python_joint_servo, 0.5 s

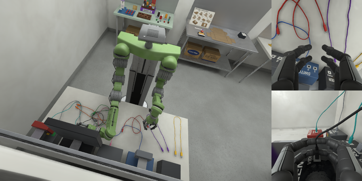R joints -9 34 35 23 52 115 51, 672 -353 182, 10 -100 -1, 0 1 -100, 0, tips 18 -5 128, 18 5 129, -18 11 131, -18 -11 131. L joints -3 -24 96 58 104 165 37, 495 179 132, 20 0 -98, -33 94 -7, 27, tips 19 21 146, 18 -21 146, -18 -21 147, -18 21 147. Torso joints 645. Base. Camera 891 21 1124, -59 -3 -81, -23 96 14
right.servo_j([-0.165, 0.596, 0.610, 0.393, 0.913, 2.008, 0.885])
right.gripper.move(0.000)
right.move_thumb(0.018, -0.005, 0.128)
right.move_index(0.018, 0.005, 0.129)
right.move_middle(-0.018, 0.011, 0.131)
right.move_ring(-0.018, -0.011, 0.131)
left.servo_j([-0.052, -0.419, 1.678, 1.017, 1.815, 2.882, 0.646])
left.gripper.move(0.027)
left.move_thumb(0.019, 0.021, 0.146)
left.move_index(0.018, -0.021, 0.146)
left.move_middle(-0.018, -0.021, 0.147)
left.move_ring(-0.018, 0.021, 0.147)
torso.move(0.645)
base.move(0.000, 0.000, 0.000)

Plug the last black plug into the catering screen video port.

right.servo_j([-0.170, 0.501, 0.687, 0.442, 0.896, 2.036, 0.837])
right.move_thumb(0.019, 0.014, 0.113)
right.move_index(0.018, -0.026, 0.100)
right.move_middle(-0.018, -0.022, 0.100)
right.move_ring(-0.018, 0.021, 0.101)
left.servo_j([-0.052, -0.413, 1.674, 1.014, 1.816, 2.881, 0.646])
left.move_index(0.018, -0.022, 0.147)
base.move(0.000, 0.000, -0.001)
